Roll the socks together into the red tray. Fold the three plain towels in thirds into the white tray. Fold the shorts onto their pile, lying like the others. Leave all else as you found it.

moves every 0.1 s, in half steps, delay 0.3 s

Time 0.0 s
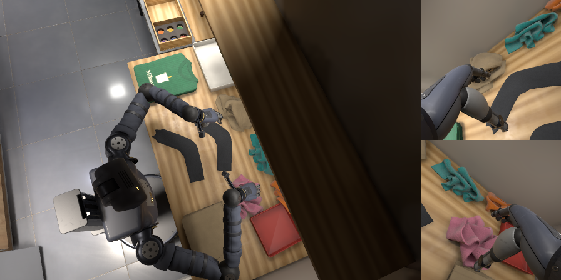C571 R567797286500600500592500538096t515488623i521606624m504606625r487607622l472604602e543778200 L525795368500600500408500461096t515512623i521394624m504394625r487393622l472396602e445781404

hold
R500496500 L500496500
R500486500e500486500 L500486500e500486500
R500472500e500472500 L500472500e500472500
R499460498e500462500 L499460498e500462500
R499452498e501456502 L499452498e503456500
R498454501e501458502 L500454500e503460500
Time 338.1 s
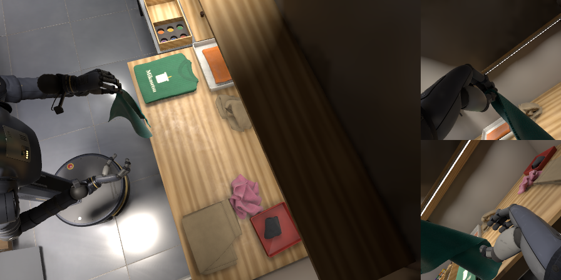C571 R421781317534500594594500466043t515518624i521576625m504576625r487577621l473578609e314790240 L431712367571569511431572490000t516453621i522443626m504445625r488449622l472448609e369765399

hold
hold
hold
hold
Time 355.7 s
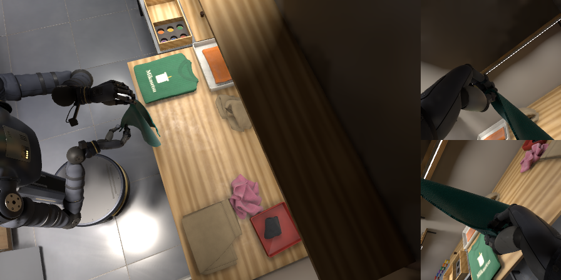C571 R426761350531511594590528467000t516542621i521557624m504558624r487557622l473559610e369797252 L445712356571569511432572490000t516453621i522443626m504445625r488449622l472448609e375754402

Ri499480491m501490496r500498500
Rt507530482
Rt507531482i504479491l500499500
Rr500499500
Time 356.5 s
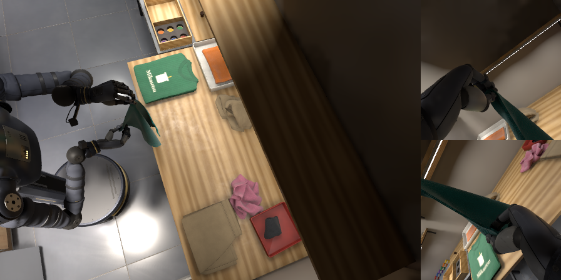C571 R426761350531511594590528467000t513544621i516558624m504558624r487554622l472556610e370796252 L445712356571569511432572490000t516453621i522443626m504445625r488449622l472448609e375754402

R508494485490494485500e528488465 L490500504
R508494479484492482500 L487502506
R510492475483490480500 L485504508
R512492474482488479500 L484504509
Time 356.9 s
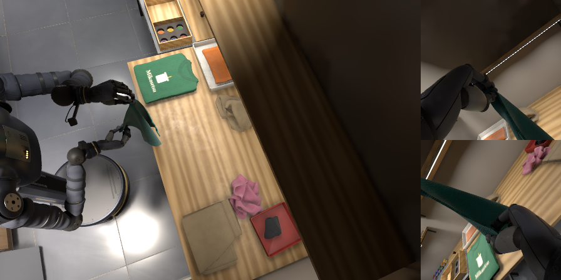C571 R426760349530512594591525467000t513544621i516558624m504558624r487553622l472556610e371796250 L444712356571569511432572490000t516453621i522443626m504445625r488449622l472448609e375754403

R510490475480488477500 L482506510
R511490477479490476500 L482506510
R511490477479490476500 L484508509
R510490478482488476500m500489496e533462447 L484510509
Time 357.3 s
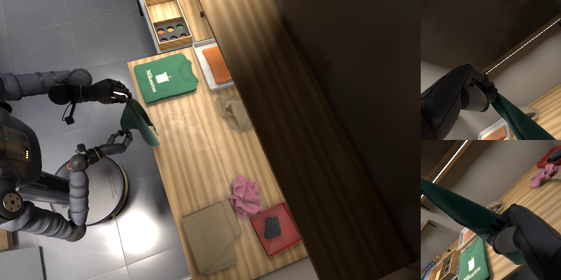C571 R428759344525521594596505473000t513544621i516558624m504558624r487553622l472556610e379791240 L441713358571569511432572490000t516453621i522443626m504445625r488449622l472448609e373755404

R510490478482488476500 L484510509
R510488478480488477500l500499500 L485510510
R510488481480490477500t507531481i503478490m501489495 L485510510
R508488482480490477500r500499500 L486512512
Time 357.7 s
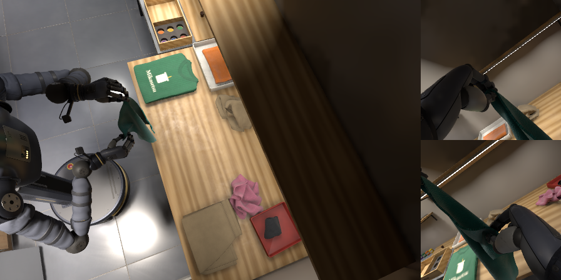C571 R431757339522530593597484482000t513544621i516558624m504558624r487553622l472556610e386784229 L437715360571569511432572490000t516453621i522443626m504445625r488449622l472448609e371757406

R507488483480488477500i501477490 L486514512
R507488483480488477500t504531481 L486512512
R508488485479492479500 L486514512500500503500
R507486486476496479500l500499500e527456479 L486514512
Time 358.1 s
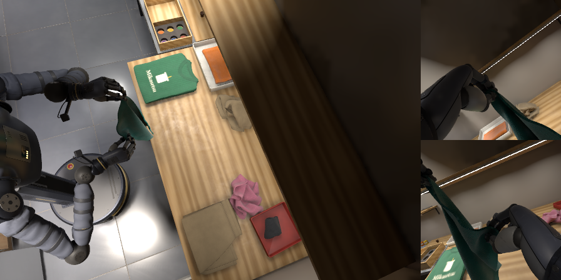C571 R433755335521540589594465493000t516545621i524557625m504557624r487553622l472555610e391776220 L434717362571569511432572490000t516453621i522443626m504445625r488449622l472448609e367759408

R508484488474498480500t506531481 L486516515
R506482489474502483500 L485518516500500503500
R508482491473504484500 L485522516
R508480491471504482500 L486524517500500503500
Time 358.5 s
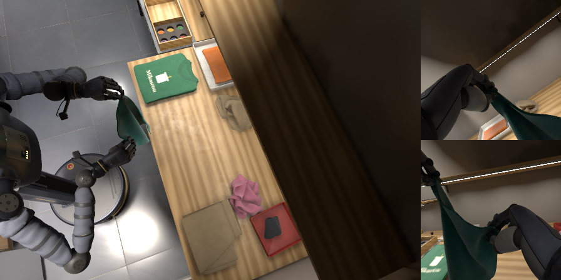C571 R435753331524551583587450506000t515545621i522557625m504557624r487552622l472554610e396767214 L431721365571570511431571490000t516453621i522443626m504445625r488449622l472448609e363762411

R509480489471504482500 L486526517500500503500
R508480491473504484500 L486528517500500503500
R508482493473502484500 L486532517500500503500
R509482495473502484500 L488532516500500503500
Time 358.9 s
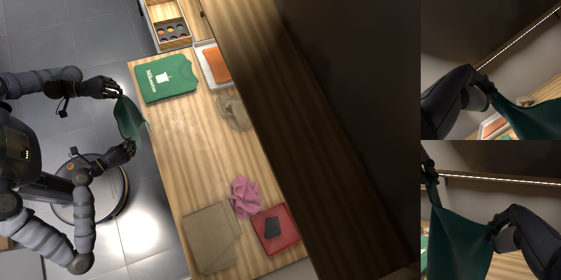C571 R436750329532561572581442513000t515545621i522557625m504557624r487552622l473554610e403760214 L428725368570571510430570490000t516453621i522443626m504445625r488449622l472448609e357765414

R507482496471504482500e530472516 L489534515500500503500
R507484496471504482500 L491538514500500503500
R506488498473504484500 L491540511500500503500
R506492500474504485500t506531481 L494540508498500504500e459512514
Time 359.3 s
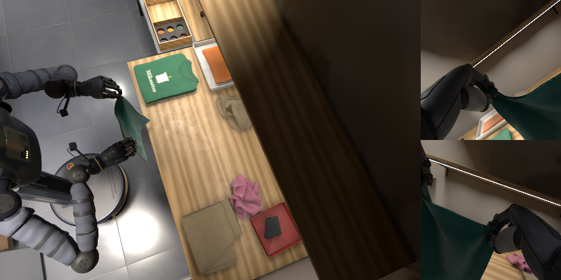C571 R439746326543571556573436525000t515545621i522557625m504557624r487552622l473554610e408755216 L425732372568573510428569490000t516453621i522443626m504445625r488449622l472448609e349769417

R504496502477502489500 L497542505500500506500e467508513
R504504502480502496500 L498546504499500508500
R506524500487500503500i498478490 L501552504498500513500
R506542500491500508500r500499500 L503558503496500514500
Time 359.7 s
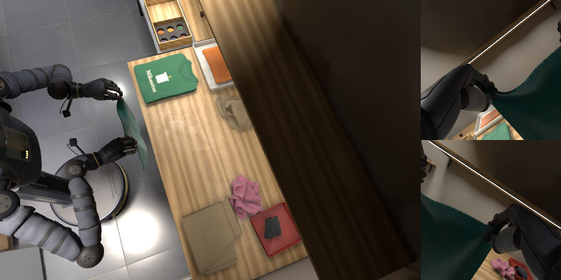C571 R441743326553575540565434537000t515545621i522557625m504557624r487552622l473554610e414750221 L423741374566574510426567489000t516453621i522443626m504445625r488449622l472448609e340772420

R504562499492500512500m501489495 L504566502498500515500
R503574500493500514500e488516492 L504568502499500514500
R503578500492500512500 L504568502499500514500
R504574502494500511500 L504562502498500513500
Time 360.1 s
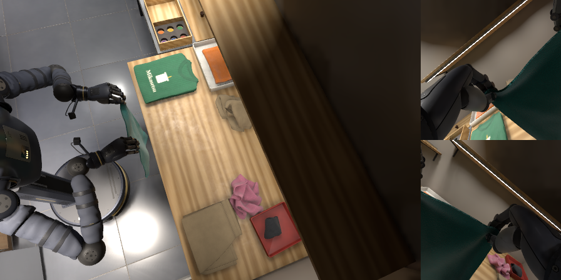C571 R442750326551580532567440543000t514545621i520557625m504557624r487552622l473554610e415750223 L423753375559580508421560488000t516453621i522443626m504445625r488449622l472448609e334774420

R503560500495500510500 L504548502498500510500
R500542500497500505500 L503534500500500506500
R500520500 L501518502
hold
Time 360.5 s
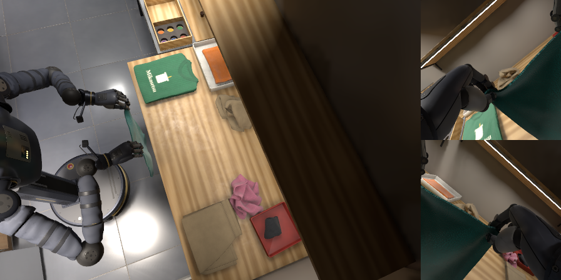C571 R442767326544586528572448546000t514545621i520557625m505557625r487551622l473554610e412754222 L424767375551586507415552488000t516453621i522443626m504445625r488449622l472448609e328777419

hold
hold
hold
hold
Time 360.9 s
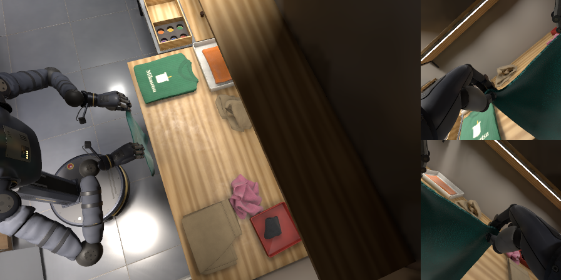C571 R442771326543586527573450546000t514545621i520557625m505557625r487551622l473554610e411756221 L424771376550587507414550488000t516453621i522443626m504445625r488449622l472448609e327778419

hold
R500500500
hold
hold
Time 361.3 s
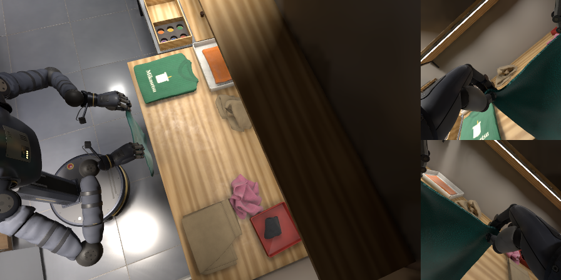C571 R442771326543586527573450546000t514545621i520557625m505557625r487551622l473554610e411756221 L424771376550586507414550488000t516453621i522443626m504445625r488449622l472448609e327778419

hold
hold
hold
hold
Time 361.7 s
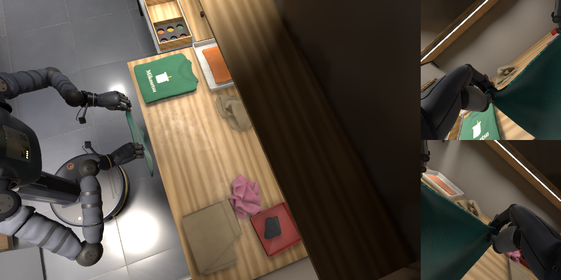C571 R443771326543586527573450546000t514545621i520557625m505557625r487551622l473554610e411756221 L424771376550586507414550488000t516453621i522443626m504445625r488449622l472448609e327778419

hold
hold
hold
hold
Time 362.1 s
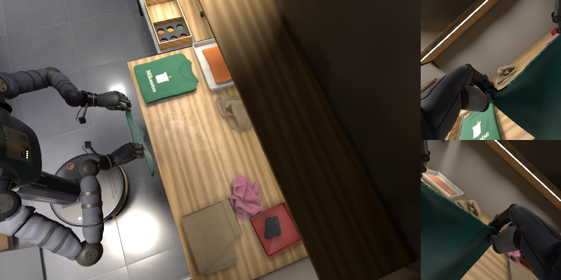C571 R442771326543586527573450546000t514545621i520557625m505557625r487551622l473554610e411756221 L424771376550586507414550488000t516453621i522443626m504445625r488449622l472448609e327778419

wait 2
R500516500 L500516500
R499532498 L500532500e480502501
R499538498 L497540500
R502538499 L498538501
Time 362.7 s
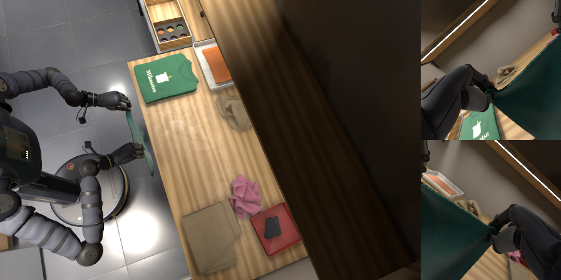C571 R443771326543586527573450546000t514545621i520557625m505557625r487551622l473554610e411756221 L424771376550586507415550488000t516453621i522443626m504445625r488449622l472448609e327778419

R500538500e492510497 L498538501
R500536500 L500536500
R502522499 L500524500
R499508498
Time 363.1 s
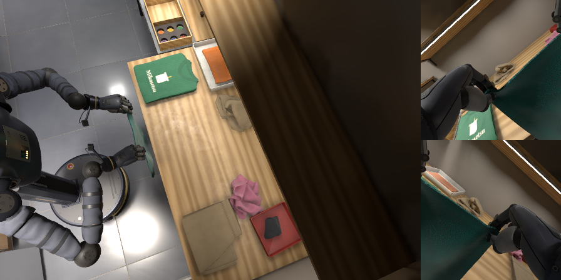C571 R443779325543586527573450546000t514545621i520557625m505557625r487551622l473554610e408759220 L424779376550586507414550488000t516453621i522443626m504445625r488449622l472448609e322779418

hold
hold
hold
B501500500
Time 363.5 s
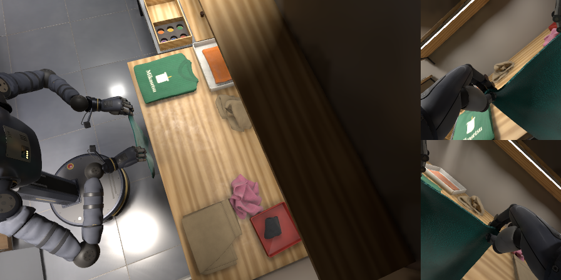C571 R443783325543586527573450546000t514545621i520557625m505557625r487551622l473554610e407760220 L424783376550586507414550488000t516453621i522443626m504445625r488449622l472448609e320780418

B508500501
B520500501
B534500503
B547500504
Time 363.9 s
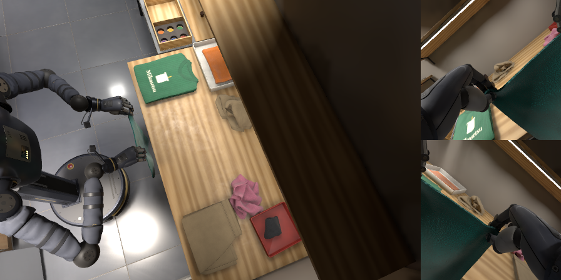C571 R443783325543586527573450546000t514545621i520557625m505557625r487551622l473554610e407761220 L424783376550586507414550488000t516453621i522443626m504445625r488450622l472448609e320780418

B556500505
B560500505
B560500506
B557501505
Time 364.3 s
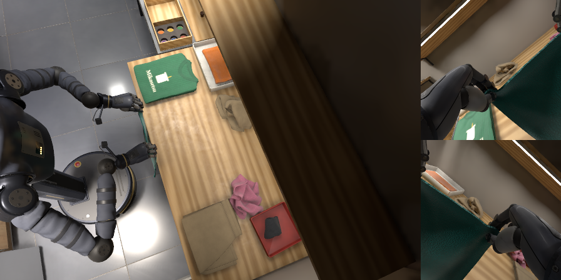C571 R458783331543586527573449546000t514545621i520557625m505557625r487551622l473554610e420761225 L439783382550586508415551487000t516453621i522443626m504445625r488450622l472448609e332780422

B551500504
B540500502
B527500501
R495496497500500500500 L492496497500500500500 B513500502
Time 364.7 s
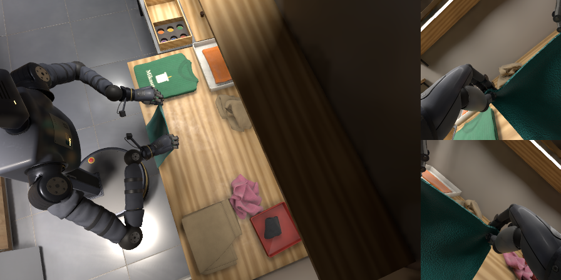C571 R482783342542586528572450548000t514545621i520557625m505557625r487551622l473554610e445761235 L462783392549587509415550486000t516453621i522443626m504445625r488450622l472448609e354780431

R492494497 L490494498
hold
hold
hold
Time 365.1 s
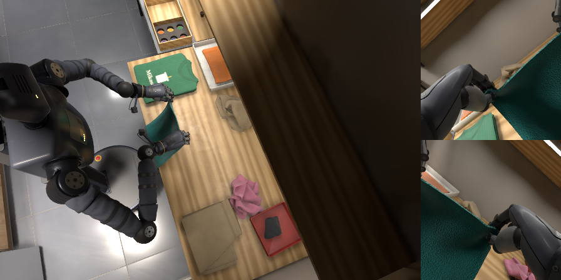C571 R491784347541587528572450548000t514545621i520557625m505557625r487551622l473554610e458760240 L472784396549587508414550485000t516453621i522443626m504445625r488450622l472448609e365780435

hold
hold
hold
hold
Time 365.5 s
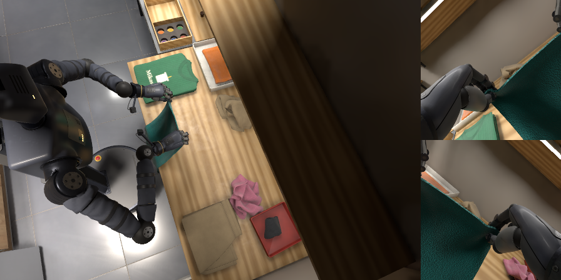C571 R491783346541587528572450548000t514545621i520557625m505557625r487551622l473554610e458760240 L471783396549587508415550485000t516453621i522443626m504445625r488450622l472448609e365780435

R504506502 L505506503
R511516504 L512514505
R518526508500502500500 L522524507500502500500
R523532511 L528532510
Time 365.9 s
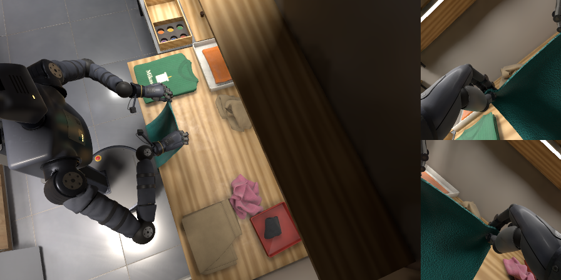C571 R490783346542587528572450548000t514545621i520557625m505557625r487551622l473554610e458760240 L471783396549587508415550485000t516453621i522443626m504445625r488450622l472448609e365780435

R528538510500502500500 L532538512500502500500
R529542512500502500500 L534542515500502500500
R532544512500502500500 L536544514500502500500
R533544514 L536544514499502498500
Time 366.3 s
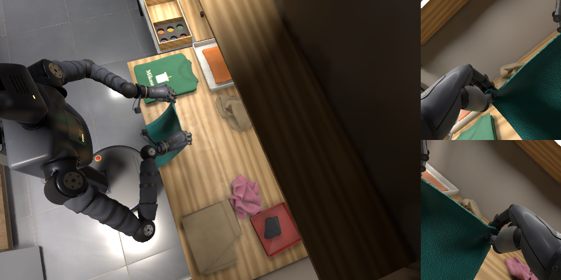C571 R495789348542587527573450547000t514545621i520557625m505557625r487551622l473554610e457762241 L476789398549587508414550486000t516453621i522443626m504445625r488450622l472448609e366781435

R533544514e503510519 L534544515
R533544514e503510521 L533544514
R532540512e501510520 L530540511
R528536510e500510518 L528536510
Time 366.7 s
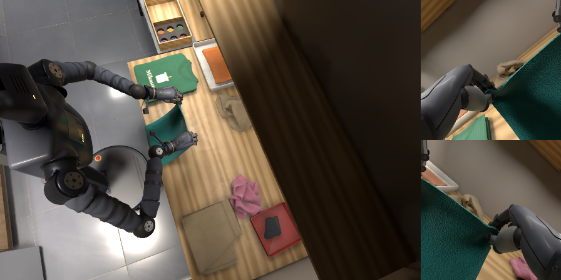C571 R502799351542587527573450546000t514545621i520557625m505557625r487551622l473554610e456766245 L483799401549587507414550487000t516453621i522443626m504445625r488450622l472448609e368782433

R521528508 L521528508
R512520505 L514520507
R507510502 L505510503
hold
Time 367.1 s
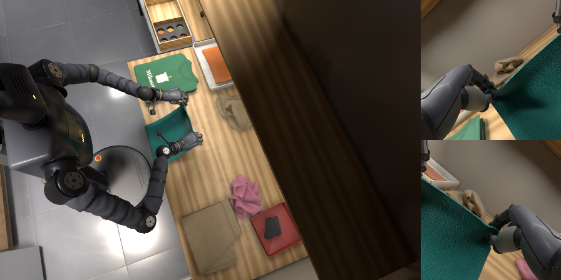C571 R508807353542587527573450546000t514545621i520557625m505557625r487551622l473554610e457768249 L490807404550587507414550487000t516453621i522443626m504445625r488450622l472448609e371783430

hold
hold
hold
hold
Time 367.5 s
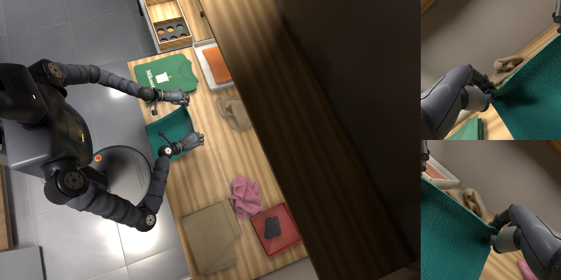C571 R510809354542587527573450546000t514545621i520557625m505557625r487551622l473554610e456769251 L491809404550587507414550487000t516453621i522443626m504445625r488450622l472448609e372784429

hold
hold
hold
hold
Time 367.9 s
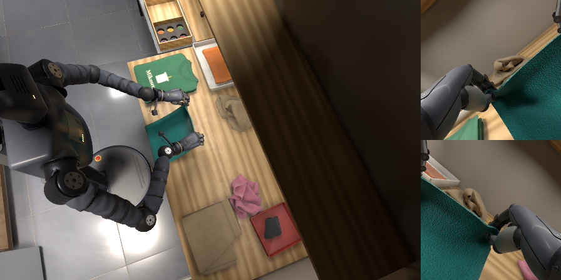C571 R510809354542587527573450546000t514545621i520557625m505557625r487551622l473554610e456769250 L491809404550587507414550487000t516453621i522443626m504445625r488450622l472448609e372784429

hold
hold
hold
hold
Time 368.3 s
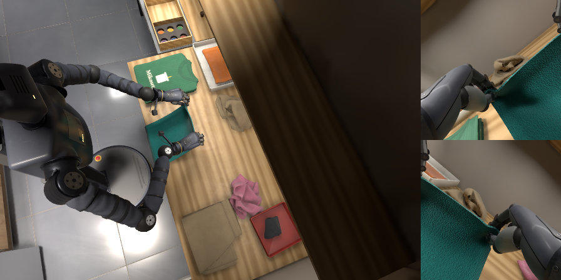C571 R510809354542587527573450546000t514545621i520557625m505557625r487551622l473554610e456769250 L491809404550587507414550487000t516453621i522443626m504445625r488450622l472448609e372784429

hold
hold
hold
hold
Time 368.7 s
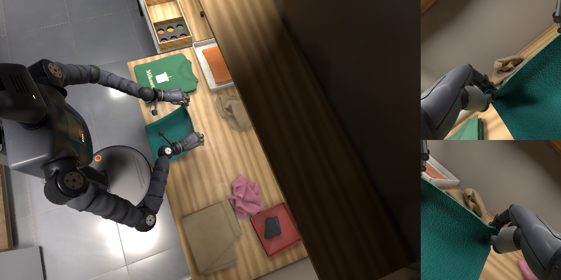C571 R510809354542587527573450546000t514545621i520557625m505557625r487551622l473554610e456769250 L491809404550587507414550487000t516453621i522443626m504445625r488450622l472448609e372784429

hold
hold
hold
hold
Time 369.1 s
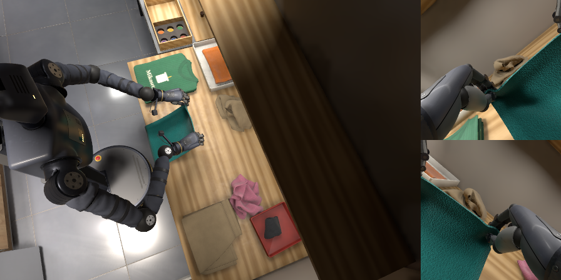C571 R510809354542587527573450546000t514545621i520557625m505557625r487551622l473554610e456769250 L491809404550587507414550487000t516453621i522443626m504445625r488450622l472448609e372784429

hold
hold
R503500497500502500500 L505500496
R506500492 L509500492500502500500
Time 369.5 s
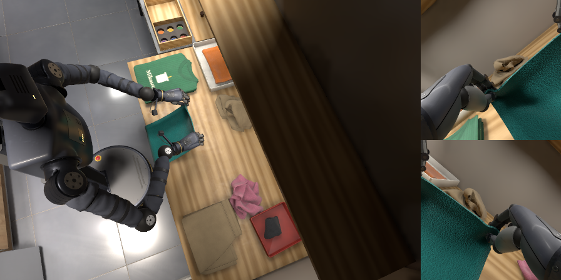C571 R510809354542587527573450546000t514545621i520557625m505557625r487551622l473554610e456769250 L491809404550587507414550487000t516453621i522443626m504445625r488450622l472448609e372784429

R509502486500502500500 L515500490
R513502481500504500500 L519502486501504502500
R514502480 L520502483
R514502483500504500500 L520502483500504500500
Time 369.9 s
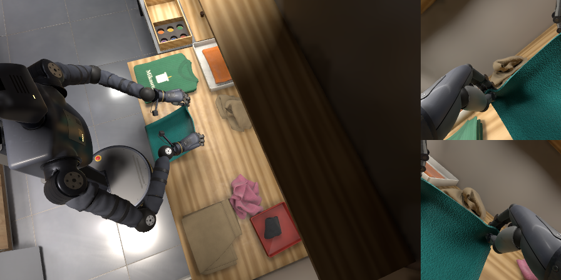C571 R510809353542587526574450546000t514545621i520557625m505557625r487551622l473554610e456769250 L492809403550587506414550488000t516453621i522443626m504445625r488450622l472448609e373784429

R509502486 L515500487
R506500492 L509502492
R505498496 L505500496
R502498499
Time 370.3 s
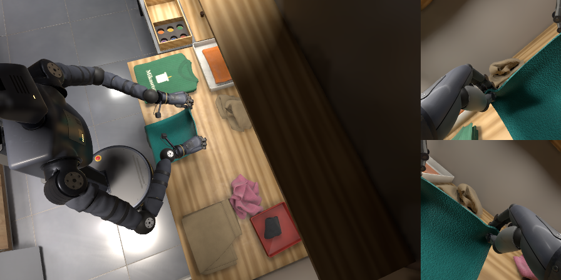C571 R513810349543587525575450543000t514545621i520557625m505557625r487551622l473554610e456768248 L497810400550587505414550491000t516453621i522443626m504445625r488449622l472448609e377784427

hold
hold
hold
hold
